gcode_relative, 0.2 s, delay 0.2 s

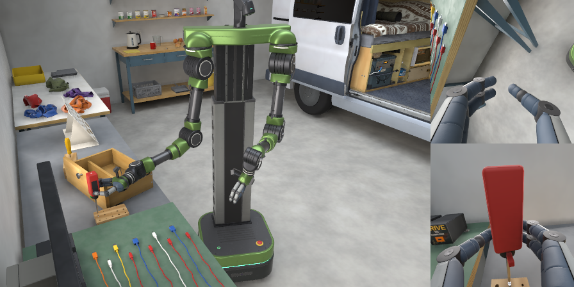R 442 -748 182, 35 -94 -4, -94 -35 1, 34, tips 0 -21 141, 12 30 148, -12 30 148. L 459 -102 74, 33 -53 -78, -68 44 -59, 20, tips 0 19 146, 12 -18 147, -12 -18 147. Base. Camera 1827 -395 1045, -89 13 -43, 15 99 -1

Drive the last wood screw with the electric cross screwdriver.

T1 G91 G1 X0.1 Y0.1 Z-4.2 A0.0 B0.0 C0.0 S19.2
T1 M100 (thumb) 0.0 1.1 -1.2
T1 M100 (index) 0.0 0.1 1.0
T2 G91 G1 X0.0 Y0.0 Z0.0 A0.0 B0.0 C0.0 S20.0
